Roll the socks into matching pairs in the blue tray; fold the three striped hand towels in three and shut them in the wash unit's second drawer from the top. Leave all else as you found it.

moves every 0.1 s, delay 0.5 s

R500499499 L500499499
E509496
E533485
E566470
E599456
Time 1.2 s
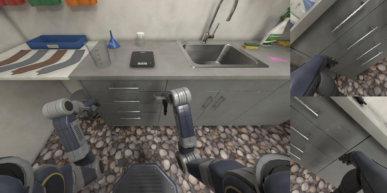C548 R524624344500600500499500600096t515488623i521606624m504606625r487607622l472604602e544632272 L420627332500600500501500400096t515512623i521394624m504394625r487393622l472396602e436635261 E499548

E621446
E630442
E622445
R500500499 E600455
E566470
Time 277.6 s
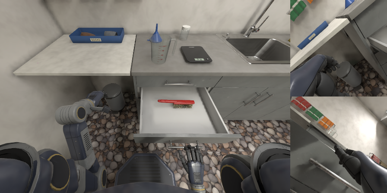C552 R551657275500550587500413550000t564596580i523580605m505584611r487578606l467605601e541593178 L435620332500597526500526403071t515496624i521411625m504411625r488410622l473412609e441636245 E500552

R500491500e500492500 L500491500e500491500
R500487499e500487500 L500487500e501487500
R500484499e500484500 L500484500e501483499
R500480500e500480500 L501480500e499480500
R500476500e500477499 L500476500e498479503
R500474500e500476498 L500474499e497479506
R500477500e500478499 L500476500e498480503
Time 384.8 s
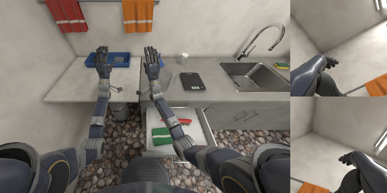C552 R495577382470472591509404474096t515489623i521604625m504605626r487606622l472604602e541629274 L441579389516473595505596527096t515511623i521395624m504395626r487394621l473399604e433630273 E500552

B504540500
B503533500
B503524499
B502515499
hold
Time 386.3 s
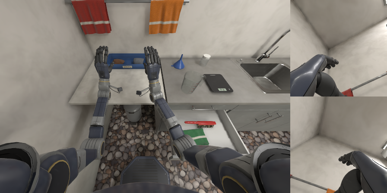C552 R495577382470472591509404474096t515489623i521604625m504605626r487606622l472604602e542629274 L441579389516472595505596527096t515511623i521395624m504395626r487394621l473399604e434630273 E500552

B514505504
B521508506
B528510508
B534512510
B540515511
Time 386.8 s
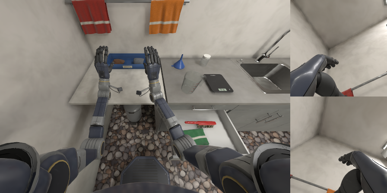C552 R495577382470472591509404474096t515489623i521604625m504605626r487606622l472604602e541629275 L441579389516472595505596527096t515511623i521395624m504395626r487394621l473399604e433630273 E500552

B545517513
B549518514
B552519515
B554520515
B555520516
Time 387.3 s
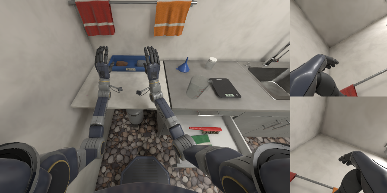C552 R495577382470473591509404474096t515489623i521604625m504605626r487606622l472604602e542629275 L441579389516472595505596527096t515511623i521395624m504395626r487394621l473399604e434630274 E500552

B556520516
B555520516
B553520515
B551519514
B547518513
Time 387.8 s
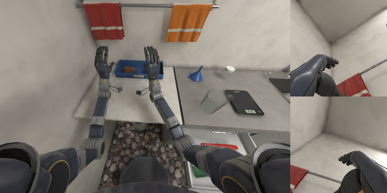C552 R495577382470472591509404474096t515489623i521604625m504605626r487606622l472604602e542629274 L441579389516473595505596527096t515511623i521395624m504395626r487394621l473399604e434630273 E500552

B542516512
B537513511
B532511509
B526509507
B518507505
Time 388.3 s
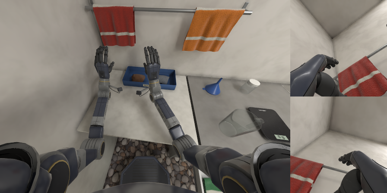C553 R495577381470472591509404474096t515489623i521604625m504605626r487606622l472604602e542629274 L441579388516473595505596527096t515511623i521395624m504395626r487394621l473399604e434630272 E500552

B511504503
hold
hold
hold
hold
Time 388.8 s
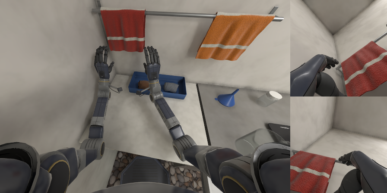C553 R495577381470473591509404474096t515489623i521604625m504605626r487606622l472604602e542629273 L442579388516473595505596527096t515511623i521395624m504395626r487394621l473399604e434630272 E500552

hold
hold
hold
hold
hold
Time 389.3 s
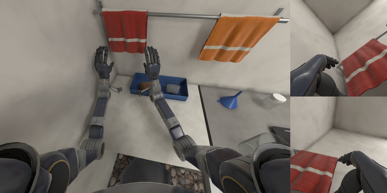C552 R495577381470472591509404474096t515489623i521604625m504605626r487606622l472604602e542629274 L441579388516472595505596527096t515511623i521395624m504395626r487394621l473399604e434630273 E500552

hold
R499499504501500500500 L501499504501500500500
R498498509 L502498510
R497497513502500501500 L503497516502500500500
R496496516503500501500 L504496518503500499500
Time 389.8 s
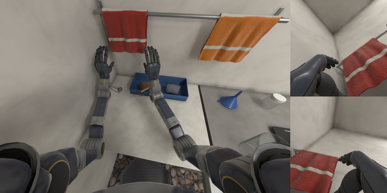C552 R495577382470472591509404474096t515489623i521604625m504605626r487606622l472604602e542629274 L441579389516472595505596527096t515511623i521395624m504395626r487394621l473399604e434630273 E500552

R495496517504500501500 L505495519504500499500
R495496517504500501500 L504495519504500500500
R495495516 L504495517
R495494514 L503495515
R496495512 L503494512
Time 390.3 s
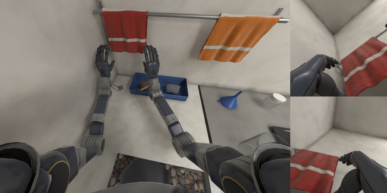C552 R494577385471471591509404472096t515489623i521604625m504605626r487606622l472604602e541627279 L442579393516471594505596529096t515511623i521395624m504395626r487394621l473399604e434627278 E500552

R497495511 L503494511
R498495509 L503496510
R498496508 L503496508
R498497507 L502496506
R499497505 L502497505
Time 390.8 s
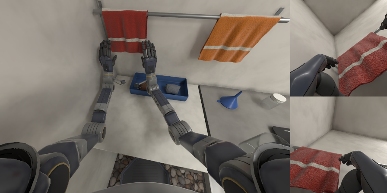C553 R491574396471466589511406467096t515489623i521604625m504605626r487606622l472604602e536619291 L444576404516466593506594534096t515511623i521395624m504395626r487394621l473399604e435619291 E500552

R500497502 L502498503
R500498500 L501498501
hold
hold
R501499499
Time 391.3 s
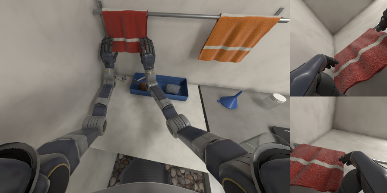C553 R489573401471466589510406468096t515489623i521604625m504605626r487606622l472604602e534615295 L445574409516466593506594534096t515511623i521395624m504395626r487394621l473399604e435615295 E500552

hold
hold
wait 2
R500499498 L501498498
R500499497 L501498497
hold
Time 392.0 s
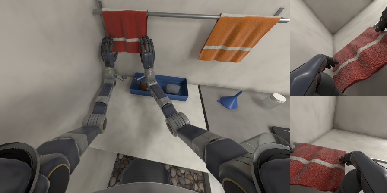C552 R489572402471466589510406468096t515489623i521604625m504605626r487606622l472604602e534613296 L445574410516466593506594533096t515511623i521395624m504395626r487394621l473399604e435614297 E500552

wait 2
R501498499t500514502i500492501m500492500r500493500l500495503 L501498500t500492501i500508501m500508500r500509500l499508504
R500498500t500517502i500489501m500489500r500489500l500492504 Lt500488501i500512501m500511500r500513500l500511505
R500498500t500515501i500491500m500489500r500489500 L501498499t500487500i500513500m500511499r500512500l500511504
Rt500511500i500496498m500489500r500489500l501496502 L501498499t500489500i500510500m500511500r500512500l500512502
R500498497t500511500i500494499m500489500r500489500l501491503 L500498497t500488500i500511500m500512500r500513500l500512500
R500499496t500513500i500490500m500488500r500489500l501483503 L500499496t500487500i500512500m500512500r500512500l500510500
